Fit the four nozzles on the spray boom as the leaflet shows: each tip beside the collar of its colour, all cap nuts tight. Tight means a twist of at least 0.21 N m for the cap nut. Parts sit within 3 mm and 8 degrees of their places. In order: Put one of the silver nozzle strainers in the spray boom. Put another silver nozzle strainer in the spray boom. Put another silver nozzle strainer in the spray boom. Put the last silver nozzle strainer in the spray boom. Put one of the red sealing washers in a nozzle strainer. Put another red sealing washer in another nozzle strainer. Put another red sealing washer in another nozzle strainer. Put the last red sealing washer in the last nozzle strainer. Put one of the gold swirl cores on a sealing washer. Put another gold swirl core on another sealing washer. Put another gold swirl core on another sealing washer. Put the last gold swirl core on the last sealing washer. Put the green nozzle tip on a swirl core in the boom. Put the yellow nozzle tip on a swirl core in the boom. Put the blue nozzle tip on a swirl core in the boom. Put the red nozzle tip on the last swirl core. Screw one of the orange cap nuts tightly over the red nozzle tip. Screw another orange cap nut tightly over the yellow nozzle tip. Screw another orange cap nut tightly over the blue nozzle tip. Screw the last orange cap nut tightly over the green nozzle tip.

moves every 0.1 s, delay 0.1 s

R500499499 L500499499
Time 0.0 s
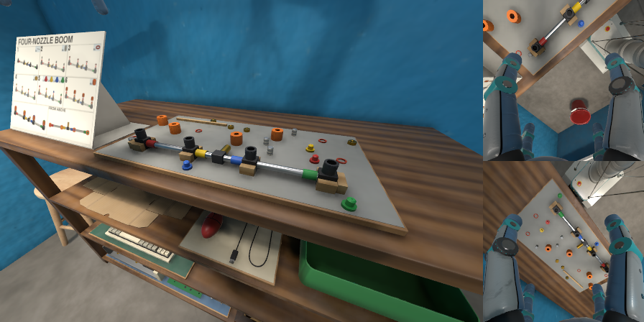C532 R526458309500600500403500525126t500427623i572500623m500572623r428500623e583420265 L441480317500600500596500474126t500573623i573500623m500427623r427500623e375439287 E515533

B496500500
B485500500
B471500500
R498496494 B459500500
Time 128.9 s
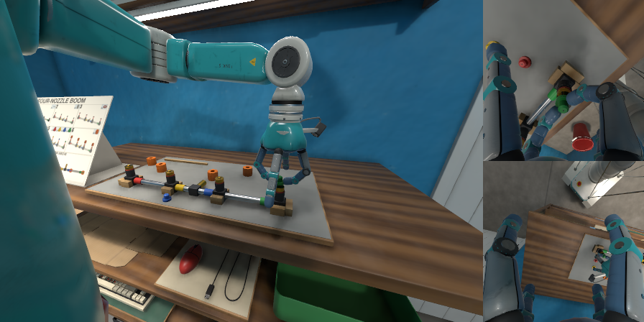C519 R567468277500600500430500571126t500427623i572500623m500572623r428500623e594428211 L521538320500600500592500462015t500514611i587500616m500486611r418500619e453475344 E547519

L499502499
L499502499
L499502499
hold
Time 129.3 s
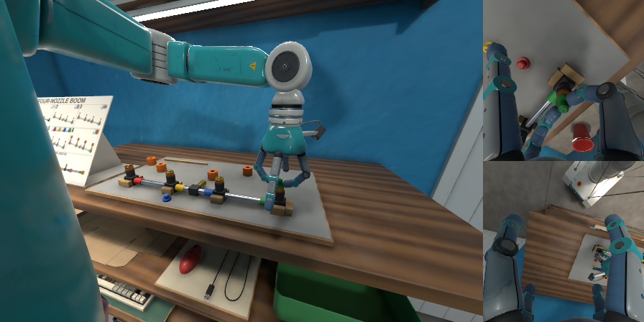C519 R567468277500600500430500571126t500427623i572500623m500572623r428500623e594428211 L521539320500600500592500462015t500514611i587500616m500486611r418500619e453476344 E547519

L499499499
hold
L499499500
hold
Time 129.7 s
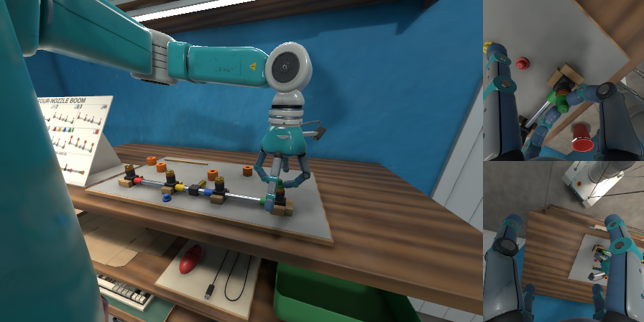C519 R567468277500600500430500571126t500427623i572500623m500572623r428500623e594428211 L521540320500600500592500462015t500514611i587500616m500486611r418500619e453476344 E547519

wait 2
Lt500497499m500505498
Lt500499499m500501499
Lt500501500m500499500
Lt500503500m500497500
Lt500504500m500496500
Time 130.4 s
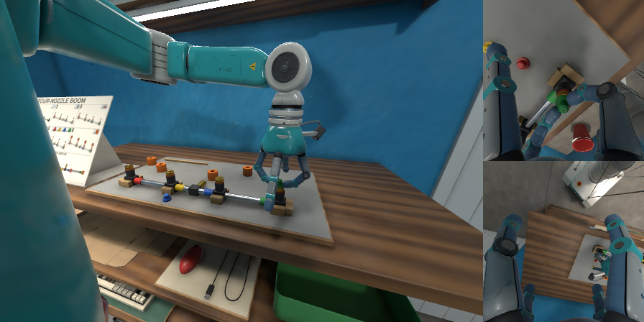C519 R567468277500600500430500571126t500427623i572500623m500572623r428500623e594428211 L521540320500600500592500462015t500515611i587500616m500486611r418500619e453476344 E547519

Lt500505500i501500500m500494500r499500499
Lt500504500i505500496m500494500r493500495
Lt500503500i507500495r491500494
Lr490500493
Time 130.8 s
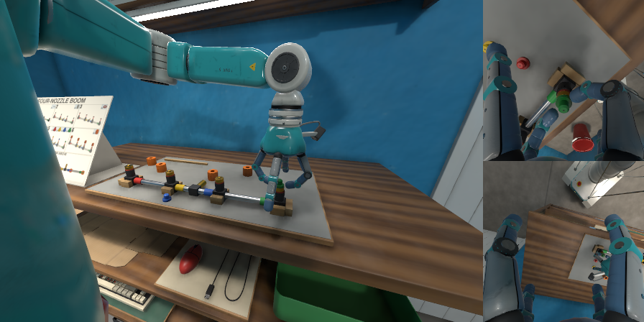C519 R567468277500600500430500571126t500427623i572500623m500572623r428500623e594428211 L521540320500600500592500462026t500520611i588500615m500480611r415500617e453476344 E547519

Li506500495m500499500r492500494
L500496499i504500496r495500496
L500490499i503500497r497500497
L500484503r498500498
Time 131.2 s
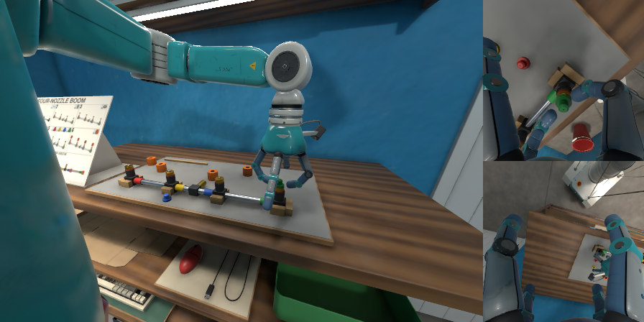C519 R567468277500600500430500571126t500427623i572500623m500572623r428500623e594428211 L521539320500600500592500462029t500521611i594500610m500479611r406500610e453476344 E547519

L501483514r498500498
L503486526r497500497
L504493533
L504499535
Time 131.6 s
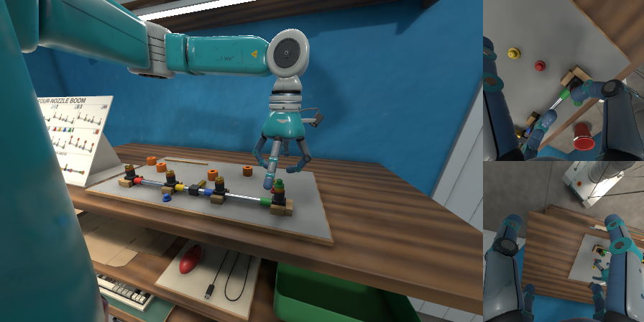C519 R567468277500600500430500571126t500427623i572500623m500572623r428500623e594428211 L522533328500600500592500462029t500521611i596500609m500479611r406500611e452473344 E547519

L503503535
L504506534
L504511532
L503517528
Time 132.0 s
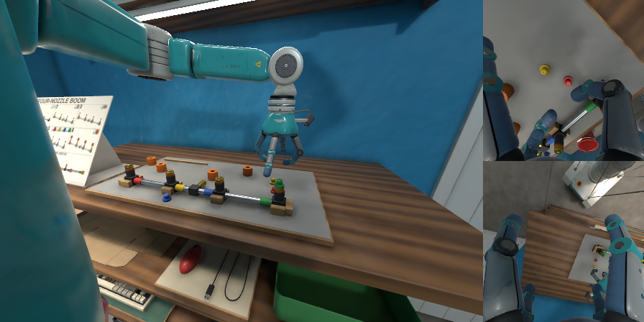C519 R567468277500600500430500571126t500427623i572500623m500572623r428500623e594428211 L524535343500600500592500462029t500521611i596500608m500479611r406500611e451474344 E547519

L501521520501501500500
L500521512
L500512504
L500503500
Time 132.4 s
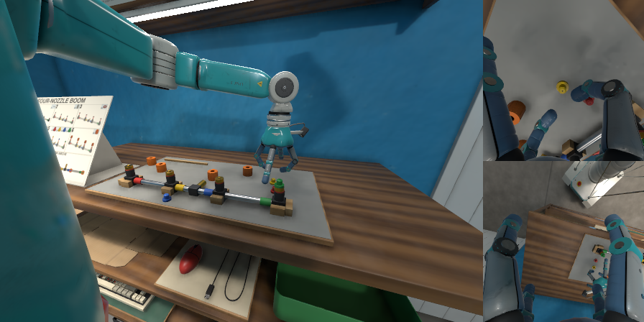C519 R567468277500600500430500571126t500427623i572500623m500572623r428500623e594428211 L525544351500600500592500461029t500521611i596500608m500479611r406500611e453479344 E547519

hold
hold
L499506500
L498513500
L498517500
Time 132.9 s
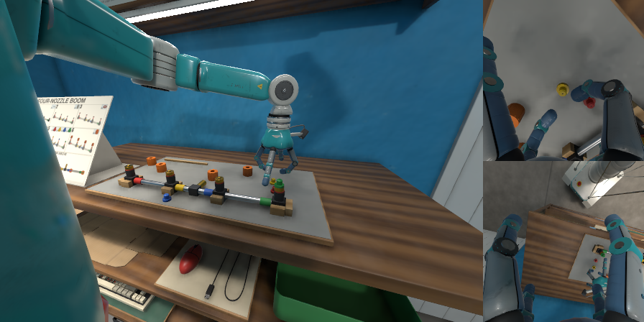C519 R567468277500600500430500571126t500427623i572500623m500572623r428500623e594428211 L525546351500600500592500461029t500521611i596500608m500479611r406500611e453480344 E547519

L499516500
L499513499
L499508499
L499503499
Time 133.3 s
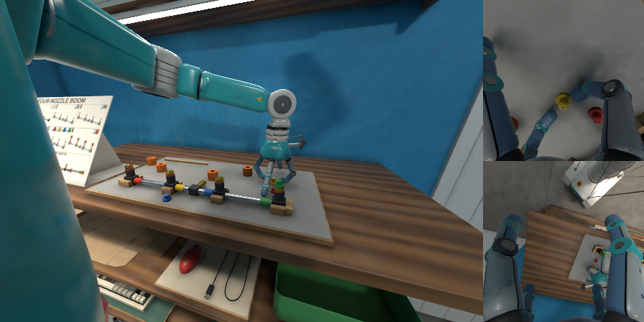C519 R567468277500600500430500571126t500427623i572500623m500572623r428500623e594428211 L525553351500600500592500461029t500521611i596500608m500479611r406500611e454483343 E547519

hold
hold
Lt500495500m500505500r498500498
hold
L500499500m500505500
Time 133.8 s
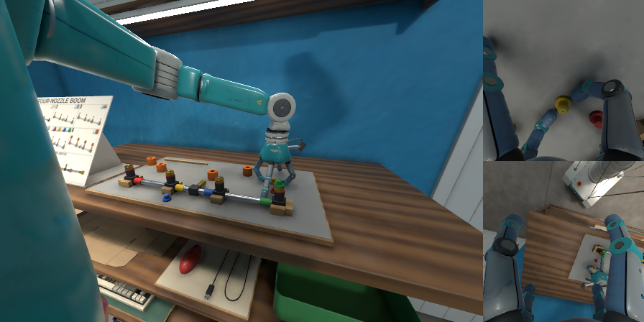C519 R567468277500600500430500571126t500427623i572500623m500572623r428500623e594428211 L524554351500600500592500461028t500521611i596500608m500479611r406500611e454484343 E547519

Lt500496500m500506500
L499499499t500496500m500505500
Lt500496500m500505500
Lt500500499i500500501m500503498
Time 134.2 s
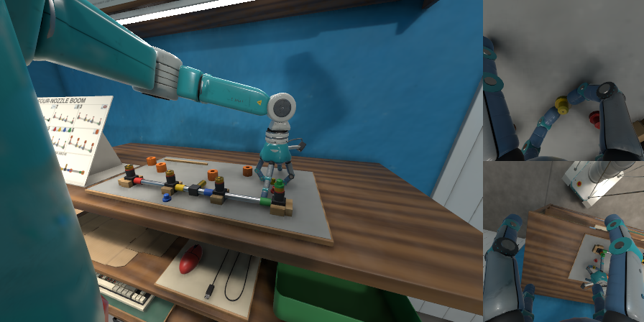C519 R567468277500600500430500571126t500427623i572500623m500572623r428500623e594428211 L525554351500600500592500461017t500515611i596500608m500485612r407500611e454484343 E547519

Lt500498497i497500503m500506495r500500499
Li495500504r502500502
Li493500505m500504498r503500502
Lt500497499
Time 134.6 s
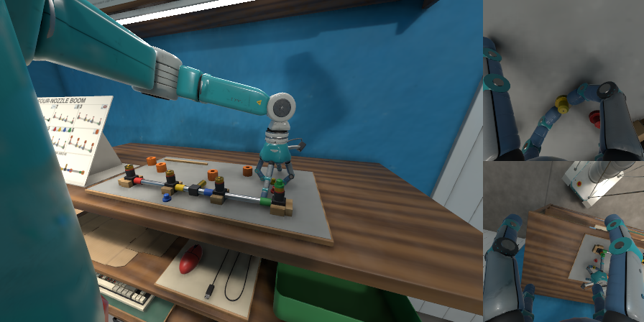C519 R567468277500600500430500571126t500427623i572500623m500572623r428500623e594428211 L524554351500600500592500461015t500516611i594500611m500487610r408500612e454484343 E547519

Lt500496499r503500502
Li499500501m500505498r505500504
Lt500496498m500506497r505500504
Li499500501
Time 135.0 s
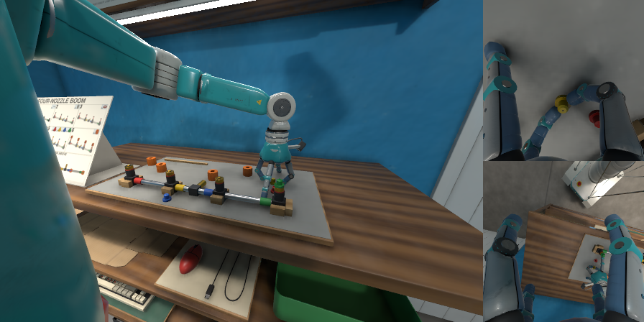C519 R567468277500600500430500571126t500427623i572500623m500572623r428500623e594428211 L525554351500600500592500461015t500515611i589500615m500486611r409500613e454484343 E547519

Li498500501r504500503
L499497500
L498490500
L496480499i496500503
L492472497i495500503
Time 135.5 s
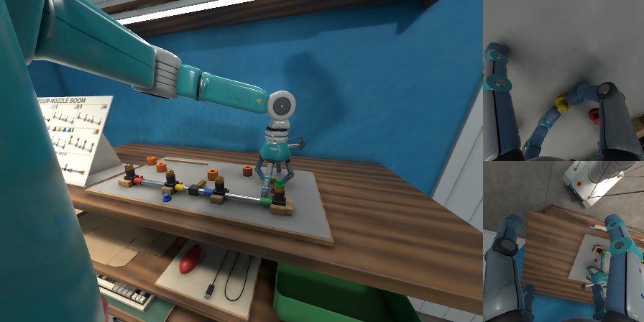C519 R567468277500600500430500571126t500427623i572500623m500572623r428500623e594428211 L524552351500600500592500461015t500515611i587500616m500486612r412500615e453483343 E547519

L482469496
L469468494i499500501
L459471493i498500501
L453476492499500500500
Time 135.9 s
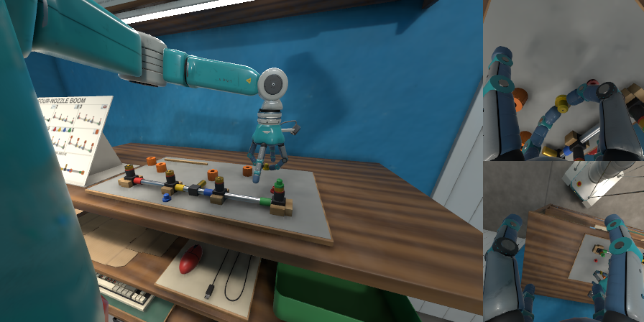C519 R567468277500600500430500571126t500427623i572500623m500572623r428500623e594428211 L517540349500600501592500461015t500515611i583500618m500486612r413500616e444476344 E547519

L450483491i500500499
L448487490i499500500
L448491490i498500501
L448493491
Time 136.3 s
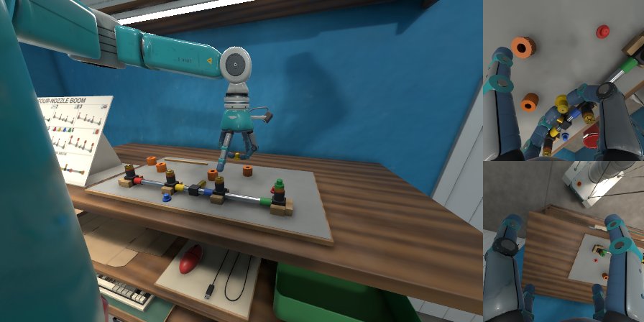C519 R567468277500600500430500571126t500427623i572500623m500572623r428500623e594428211 L496533345500600500592500461015t500515611i582500619m500486612r413500616e424467339 E547519

L448495491
L448496491
L449498491
L451500491
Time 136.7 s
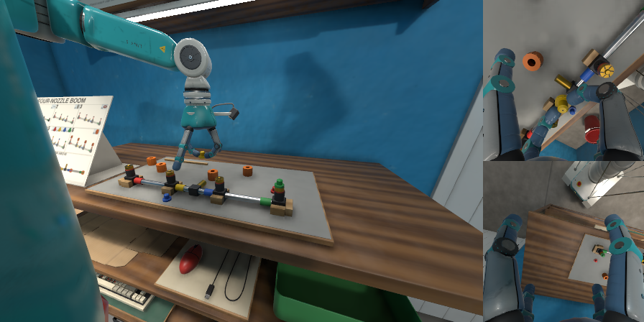C519 R567468277500600500430500571126t500427623i572500623m500572623r428500623e594428211 L473531341500600501592500461015t500515611i580500620m500486612r413500616e405457327 E547519

L458504493
L470509495
L482510497
L493505499
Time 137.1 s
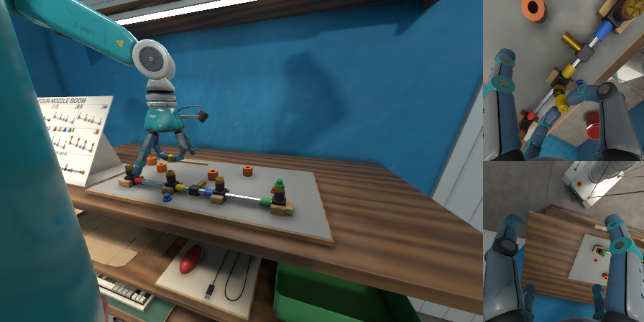C519 R567468277500600500430500571126t500427623i572500623m500572623r428500623e594428211 L456533338500600500592500461015t500515611i580500620m500486612r413500616e395448314 E547519

hold
hold
hold
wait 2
L500499500
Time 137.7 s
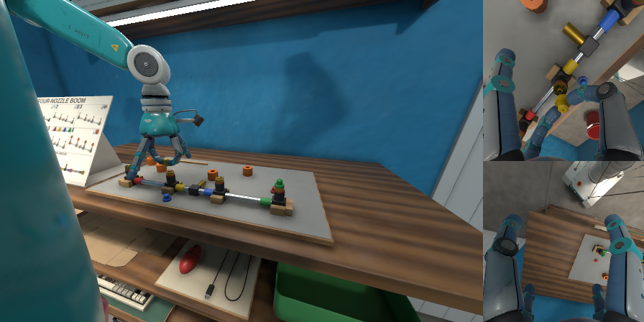C519 R567468277500600500430500571126t500427623i572500623m500572623r428500623e594428211 L454535338500600500592500461015t500515611i580500620m500486612r413500616e394448313 E547519

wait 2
L500500500
L500501501
L500503503
L500503503
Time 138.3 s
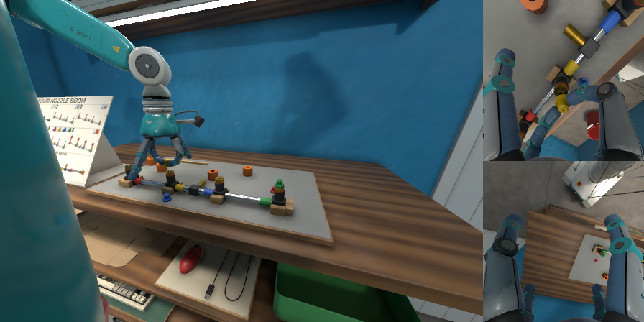C519 R567468277500600500430500571126t500427623i572500623m500572623r428500623e594428211 L455536338500600500592500461015t500515611i580500620m500486612r413500616e395448314 E547519

L500503502
L500504500
L500504499
L500503499
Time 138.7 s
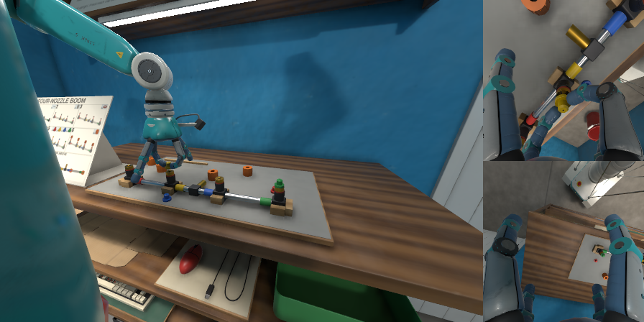C519 R567468277500600500430500571126t500427623i572500623m500572623r428500623e594428211 L455538339500600500592500461015t500515611i580500620m500486612r413500616e395449315 E547519

L499502500
L499502500
L500502499
L500502499
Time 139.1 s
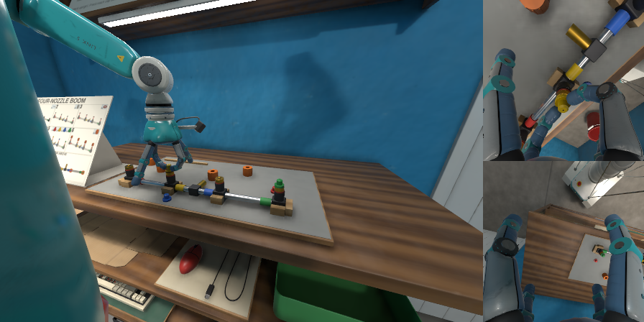C519 R567468277500600500430500571126t500427623i572500623m500572623r428500623e594428211 L455539339500600500592500461015t500515611i580500620m500486612r413500616e396450316 E547519

L499502499
hold
L499499500
hold
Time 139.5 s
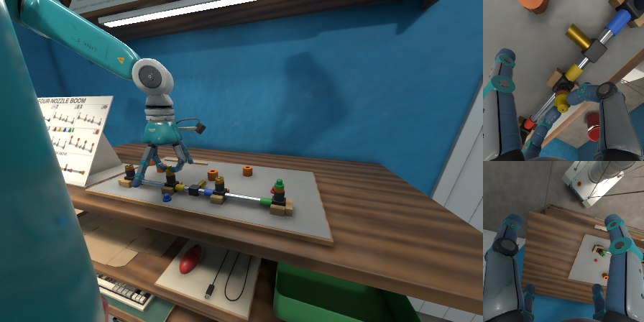C519 R567468277500600500430500571126t500427623i572500623m500572623r428500623e594428211 L455540339500600500592500461015t500515611i580500620m500486611r413500616e396450316 E547519

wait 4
Lt500498499m500504498
Lt500499500m500501500
Lt500501500m500499500
Lt500503500m500497500
Lt500505500m500495500
Lt500506500i503500498m500493500r498500499
Lt500504500i510500494r495500496
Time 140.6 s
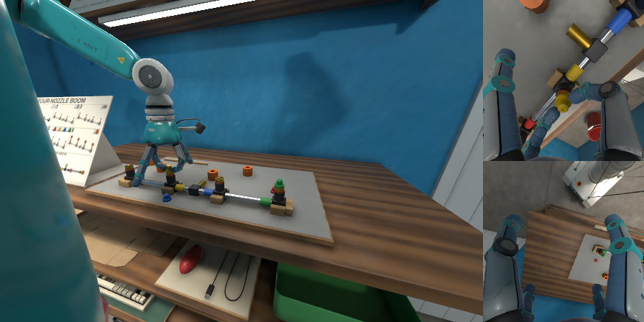C519 R567468277500600500430500571126t500427623i572500623m500572623r428500623e594428211 L455540339500600500592500461021t500518611i580500620m500483612r413500616e396450316 E547519

Li511500493r495500496
Li511500492
Li509500493
L500495499
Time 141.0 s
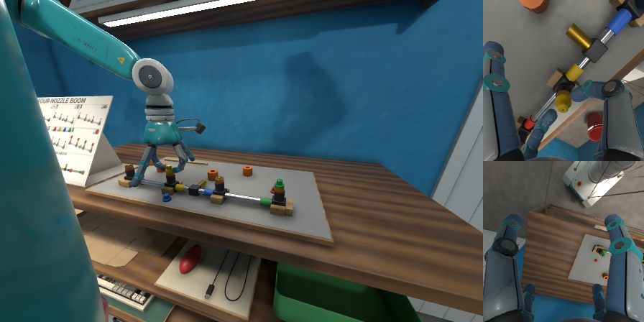C519 R567468277500600500430500571126t500427623i572500623m500572623r428500623e594428211 L455540339500600500592500461029t500521611i590500613m500479612r411500614e396450316 E547519

L500488499r497500497
L500482497500501499500i502500498
L500479491r496500497
L501483484500502500500
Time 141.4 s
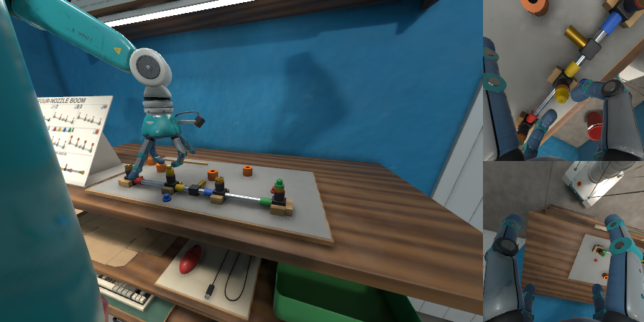C519 R567468277500600500430500571126t500427623i572500623m500572623r428500623e594428211 L455535338501600500592499460029t500521611i595500609m500479612r411500614e395448314 E547519

L501494479
L501506479500502500500r497500497
L501517482r497500497
L501523488499502500500r497500497
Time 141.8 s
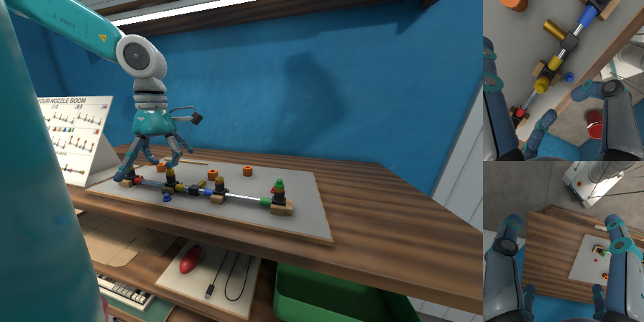C519 R567468277500600500430500571126t500427623i572500623m500572623r428500623e594428211 L455534330500600500591500458029t500521611i596500608m500479612r407500612e394446311 E547519

L500526494r498500498
L499522497500501500500
L499512498
Lr498500498
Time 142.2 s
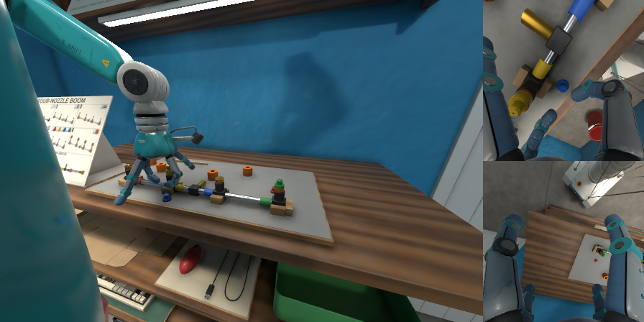C519 R567468277500600500430500571126t500427623i572500623m500572623r428500623e594428211 L456545328500600500590500456029t500521611i596500608m500479612r409500613e396450316 E547519

hold
hold
L501506501
L502514502r496500497
L501517501
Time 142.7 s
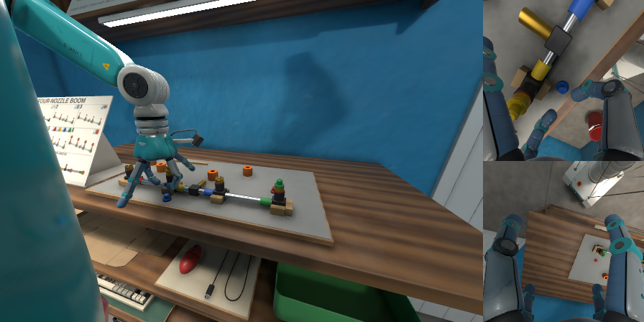C519 R567468277500600500430500571126t500427623i572500623m500572623r428500623e594428211 L456546328500600500590500456029t500521611i596500608m500479612r410500614e396451318 E547519

L500516500
L499512499r497500497
L499508499r497500497
L500504500r497500497
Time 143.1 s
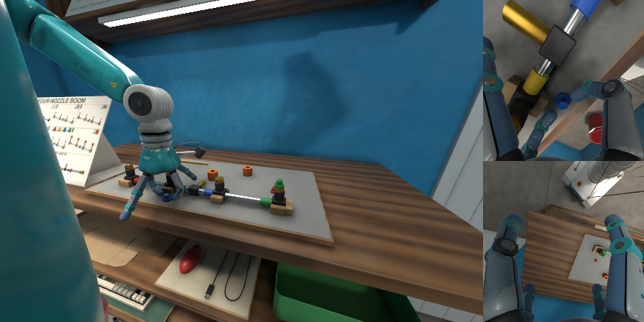C519 R567468277500600500430500571126t500427623i572500623m500572623r428500623e594428211 L456553328500600500590499456029t500521611i596500608m500479612r407500611e398456321 E547519

Lr498500498
hold
hold
Lt500495500m500506500r496500496
L499499500
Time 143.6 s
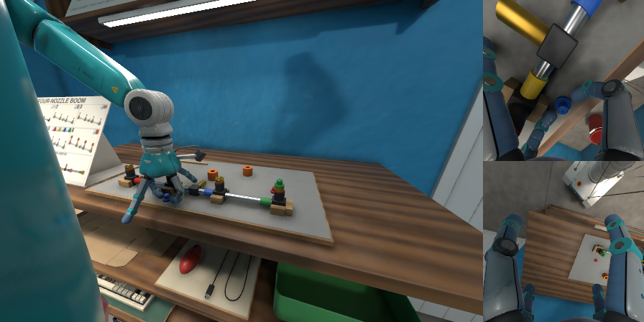C519 R567468277500600500430500571126t500427623i572500623m500572623r428500623e594428211 L456554328500600500590499456029t500521611i596500608m500479612r408500612e399457322 E547519

hold
Lt500496500m500506499
Lt500496500m500506499
Lt500496500
